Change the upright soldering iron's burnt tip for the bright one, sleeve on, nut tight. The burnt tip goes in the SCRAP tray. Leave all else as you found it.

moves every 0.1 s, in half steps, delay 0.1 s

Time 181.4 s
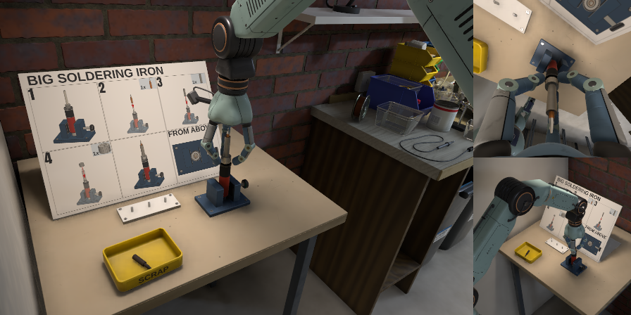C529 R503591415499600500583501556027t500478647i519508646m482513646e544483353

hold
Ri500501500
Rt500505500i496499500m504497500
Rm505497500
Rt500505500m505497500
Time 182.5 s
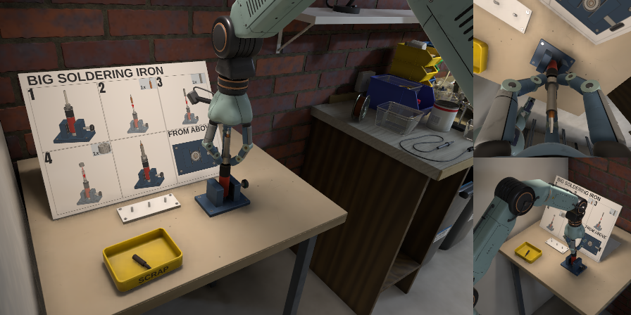C529 R503591415499600500583501556018t500482647i515508647m485508647e544483353

R500500500500512500500i480488487
R500500500499522498500t500518491
R500500500500526500500t500517491
R500500500502526499500t500515493i483491490m518488489
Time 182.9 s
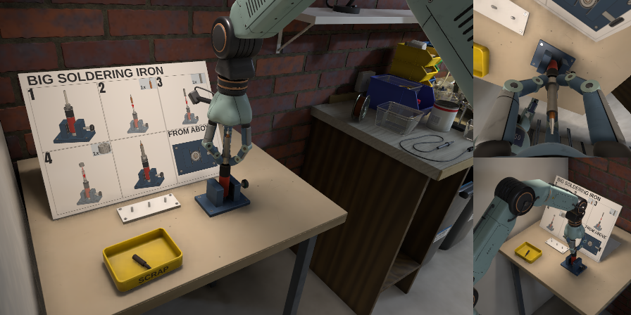C529 R503591415499600499587501549015t500485646i514508646m487508646e543483353

R500498500502526499500t500512494i486493492m514489491
R501500502500526500500i485494492
R501500502500528500500t500514493i482494490m514486490
R501500502500528500500t500516492i479493489m516484488
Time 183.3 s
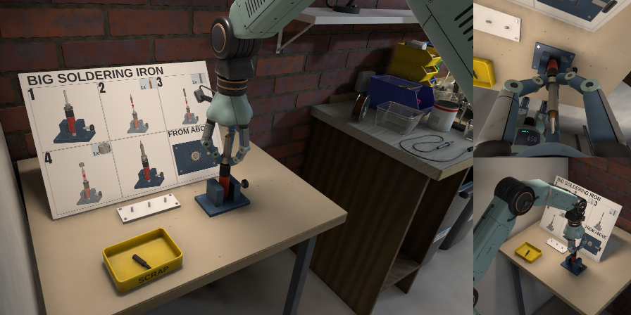C529 R503591415499600500596501529016t500484646i516506646m489510646e544483352

R500500503500526500500t500517491i477493487m517482487
R501498502500526500500i476494487
R501498502500528500500i476495488m516480487
R500500500500528500500t500518491i477497488
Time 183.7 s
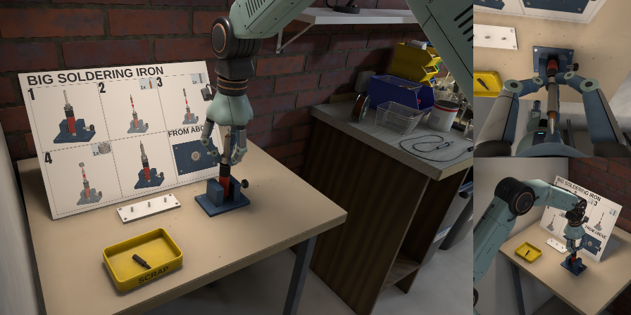C529 R503591415499600500599501512016t500484646i515504645m489511646e544483353

R502500499500528500500m516478486
R502500499500528500500i477499489m515477486
R502500499500528500500i476501489m514475486
R499500498502528499500
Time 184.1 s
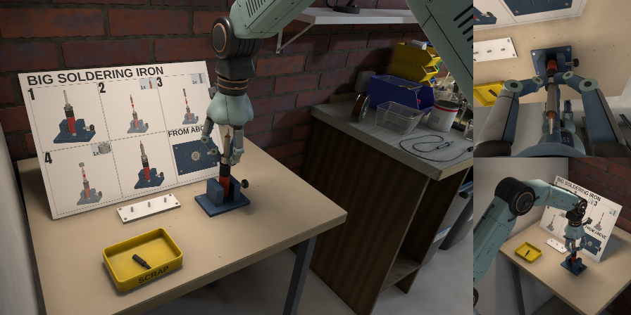C529 R503591415499600500600501491016t500484646i515503645m490513646e544483353

R499500498502526499500i476502488m513472485
R499500498500526500500
R500500500500516500500
hold
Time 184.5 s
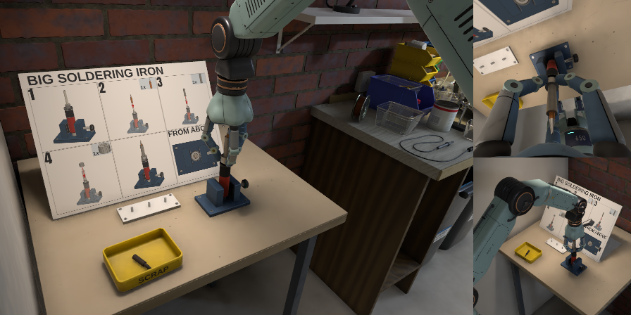C529 R503591415500600500596500473016t500484647i515507646m488509646e543483352

R500500500500502500500
hold
Rt501514493i483495491m514484489
Rt500505498i493500497m504494497
Rt500499500i501501500m499500500
Rt500497500i502502500m497501500
Rt500495500i503503500m495501500
Rt500495499i504505500m494501499
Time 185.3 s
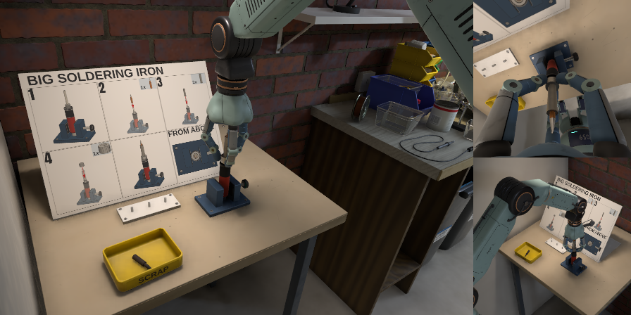C529 R503591415500600500596500470021t500481647i517507646m486511647e543483352

Ri503503501m495501500
Ri501502501
hold
hold
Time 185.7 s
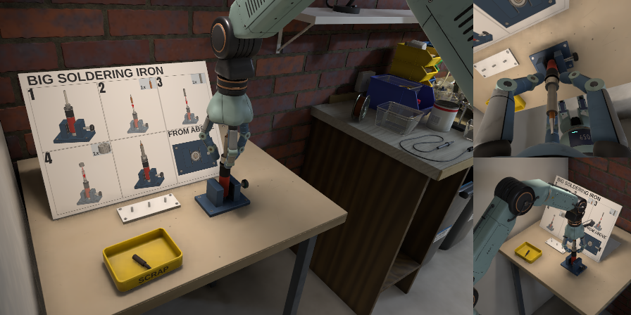C529 R503591415500600500595500470030t500477646i520511647m480512647e543483352

Rt500504501i495498500m504497500
hold
Rt500504500i495497500m504497500
Rt500506500i495497500m505497500
Rt500506500i497498500m505498500
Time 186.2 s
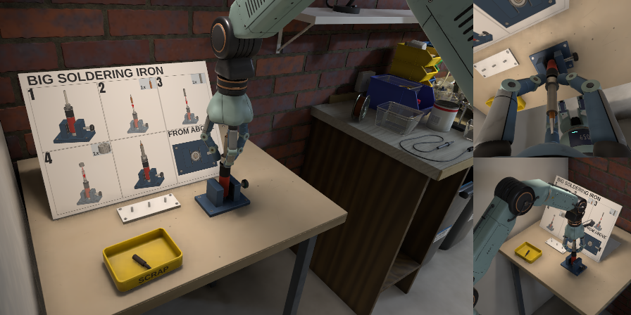C529 R503591415500600500595500470020t500482647i515509647m484509647e543483352

Rt500501500i498499499m502499500
Rt500514492i481489488m518490488
Rt500527482i466480471m533481472
Rt500535473i458476457m541476458
Rt500530479i463478466m535479468
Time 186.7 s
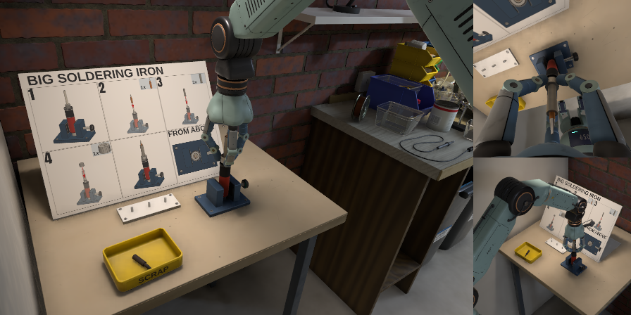C529 R503591415500600500595500470016t500484646i514508646m487508646e543483352

R501498502500508500500t500526483i467479472m530480474
R501498502500522500500t500529480i464477467m533478469
R501498502500530500500t500532477i461476462m536476464
R500498500500530500500t500528481i466479470m532478471
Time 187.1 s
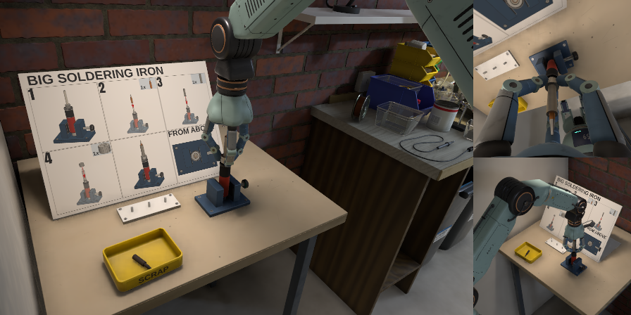C529 R503591415500600500593500464015t500484646i513508646m488509645e543483353

R500498500500524500500t500530480i464479468m533476469
R500498500500516500500t500530479i463480466m532474468
R500498500500510500500t500532477i461479463m533473465
R500498500500506500500t500534475i459479460m534471462
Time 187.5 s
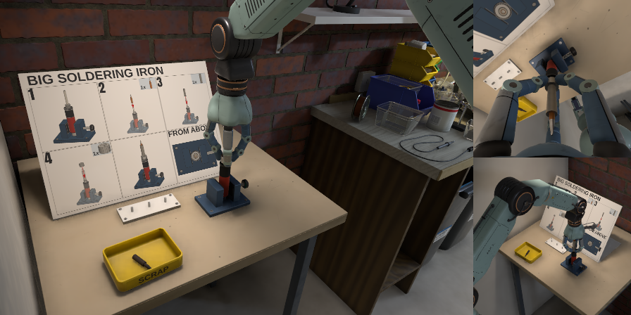C529 R503591415500600500585500447015t500484646i514506646m490511645e543483352

R500498500500506500500
R500498500500508500500i458480460
R500498500498508501500m533470462
R500498500498506501500
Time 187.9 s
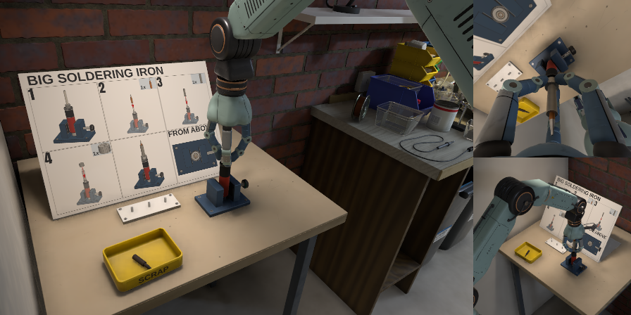C529 R503591415500600501582500443014t500484646i514505646m491511645e543483352

R501498502500506500500
R501498502501508502500i457482459m532469462
R501498502501508502500
R501498502500508500500
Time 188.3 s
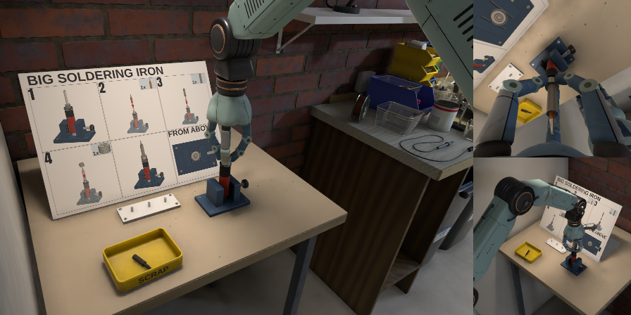C529 R503591414500600501580500440014t500485645i515505646m489510645e543482352

R501498502498508501500
R501498502498508501500
R501498502500508500500t501533475i456484459m532469462
R501498502500508500500
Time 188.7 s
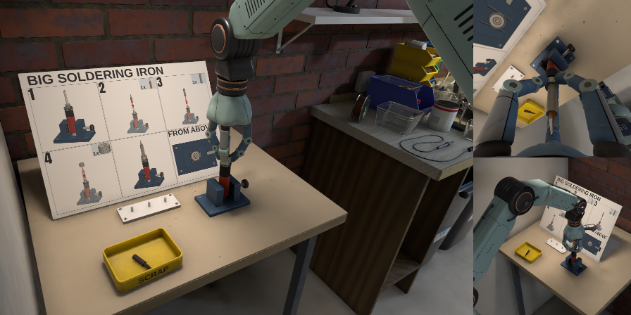C529 R503591414500600500577500436014t500485645i515504646m489509645e543483352

hold
R501498502
hold
Rt501533476i455485460m532468462
hold
Rt501518490i473489483m520480483
Rt500500499i500499500m501500500
R501498502500490500500t500498500i502501500m498501500
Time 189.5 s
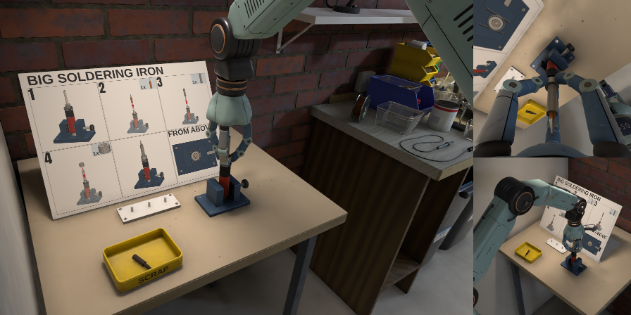C529 R503591414500600500575500434016t500483646i516504646m489510646e543483352

R501498502500468500500t500497500i503503500m496501500
R500500500498442501500t500497499
R500500500498418501500t500498500
R500500500500406500500t500501500
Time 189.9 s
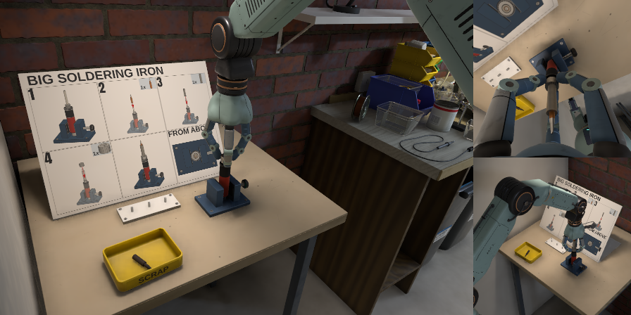C529 R503591415500600500592500460023t500480645i518506646m486512646e543482352

R500500500500400500500t500500501i502502500m498501500
R500500500498402501500t500499501i501503500m496500501
R500500500498400501500t500498501i501503500
R500500500501424502500t500498500i500503500
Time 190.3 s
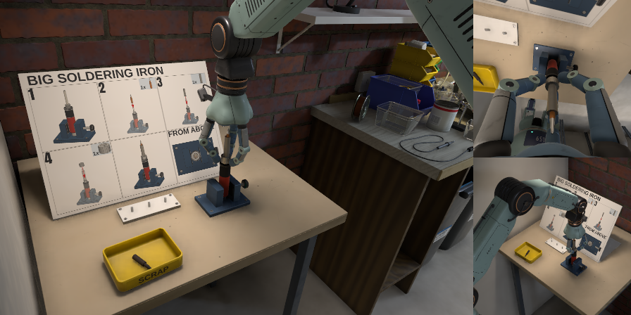C529 R503591415500600500592500540026t500479646i519509646m483512646e543483353

R500500500501460502500t500498500m498500500
hold
hold
hold
Rt500504500i496498500m504497500
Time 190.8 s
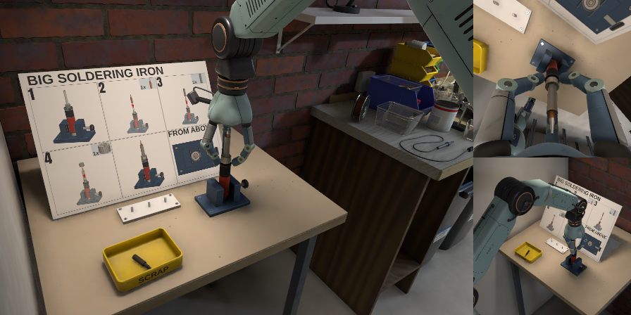C529 R503591415499600500583501556029t500477646i519511646m481512646e544482352

hold
Rt500504500
Rt500504500i496498500m504498500
Rt500504500i496498500m504498500
Rt500499500i499500500m501500500
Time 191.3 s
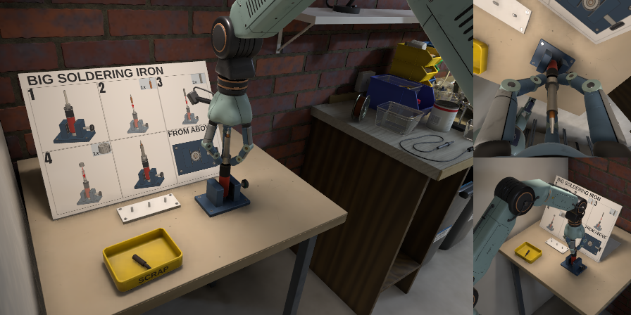C529 R503591415499600500583501555019t500483647i515509647m485509647e544482352

Rt500506497i492495495m508495495
Rt500512493i484491490m516491490
Rt500517491i479488486m521488486
Rt500516492i480488487m520489487
R500498500500506500500i481488488
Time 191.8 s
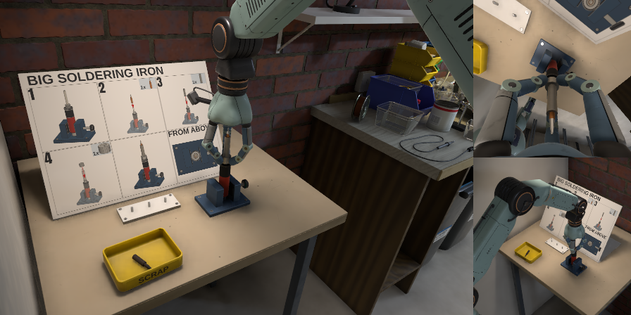C529 R503591415499600500583501555016t500484645i514508646m486508646e544483353

R500498500500516500500
R500498500500524500500
R500498500500526500500
R500498500500526500500
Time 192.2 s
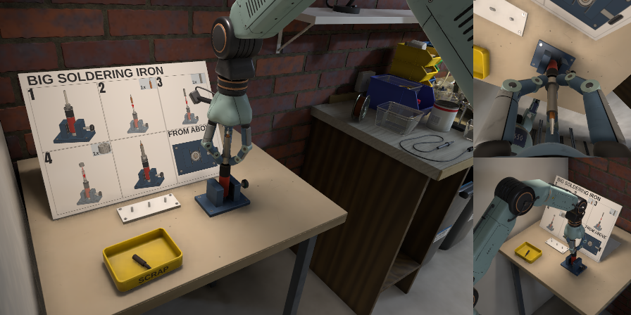C529 R503591415499600500590501544016t500484645i514507646m487509645e544483353

R500498500500526500500
R498498501500528500500i479492488m517486489
R498498501500528500500
R500498503500526500500
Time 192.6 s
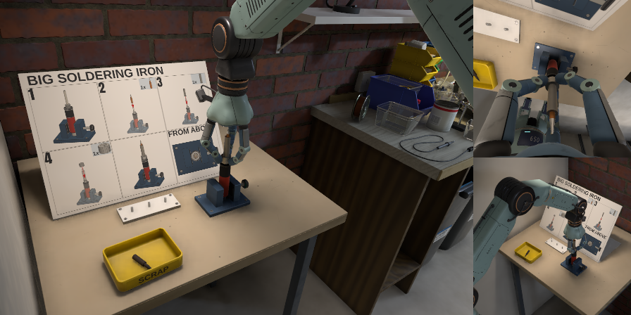C529 R503591415499600500596501528016t500484645i516505646m489510645e544483353

R501500502500528500500i477494488m515483488
R501500502502528499500
R500498500500528500500i477496488m514481488
R499498498500526500500
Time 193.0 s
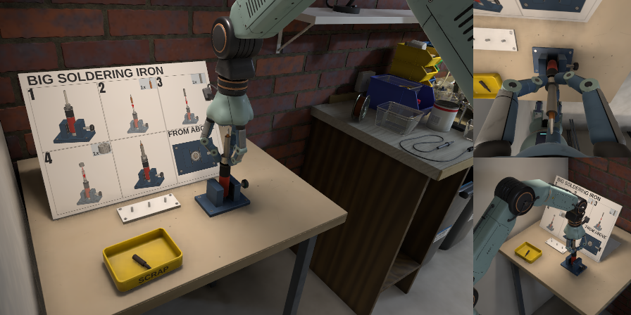C529 R503591415499600500600501508015t500484646i515504645m489511646e544483353

R500500500500526500500i477499489m514479487
R500498497500526500500
R500498497500528500500i477501489m512477487
R499500498500528500500i476502489m512475487
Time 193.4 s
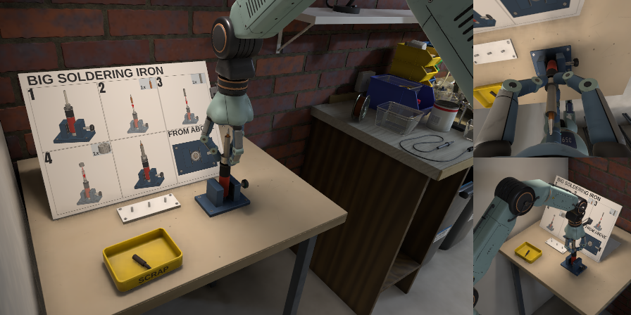C529 R503591415499600500599501489015t500484646i515503645m490512646e544483353

R499498498500528500500
R499498498500522500500t501515492m511474486
hold
R500500500
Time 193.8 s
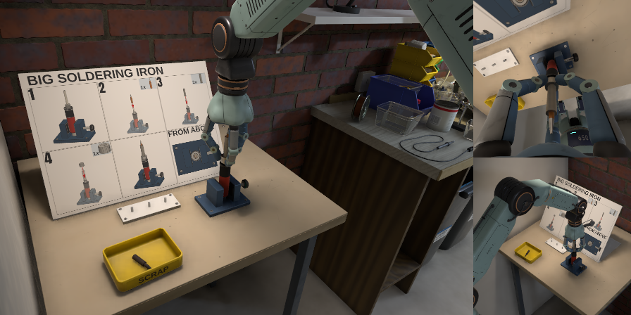C529 R503591415499600500596501471016t500484646i514506646m488509646e544482352

R500500500500502500500
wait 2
R499500498500510500500
R499500498500516500500
R499500498500518500500t501516492i477500488m514477486
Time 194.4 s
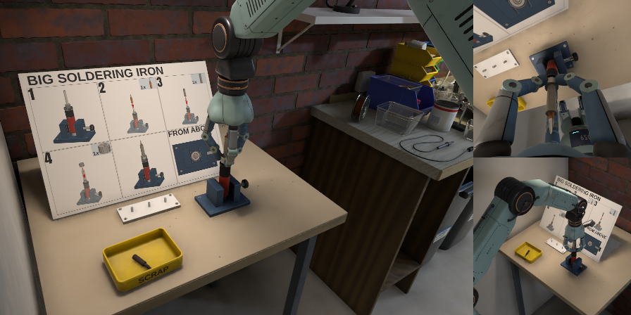C529 R503591415499600500594501466016t500484646i514506646m487509646e544482352

R499500498500516500500
R499500498500512500500
Rt501516491i484492490
Rt500516491i492485493m516494491
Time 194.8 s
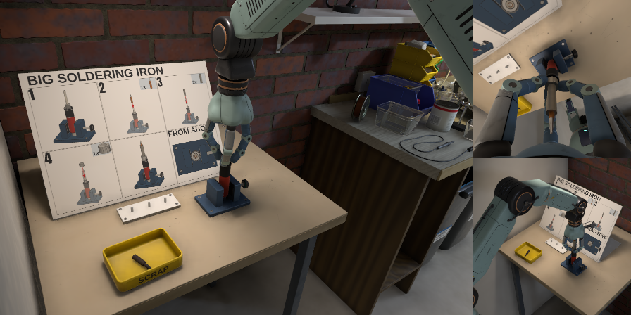C529 R503591415499600501591501458016t500485645i504517643m487492641e544482352

Rt500516491i492479492m510509500
Ri493477491m510512501
Rt500515492i493475490m512513500
Rt500512494i491482492m508506499
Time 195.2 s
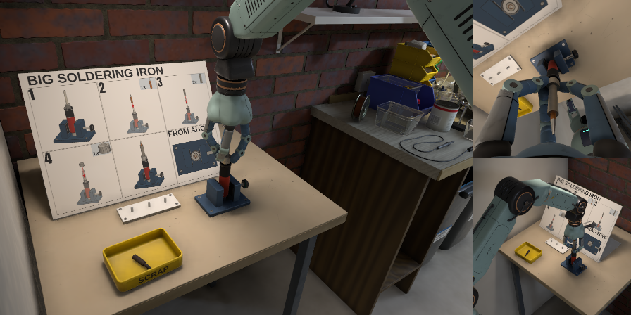C529 R503591415499600500590501457016t500485645i505517644m489490640e543482352

Rt500504498i497494498m503502499
Rt500499500i500501500m499500499
Rt500497500i502502500m497502500
Rt500496500i504502500m496503501
Rt500483500i519504501m480516504
Rt500482500i520501502m479524505
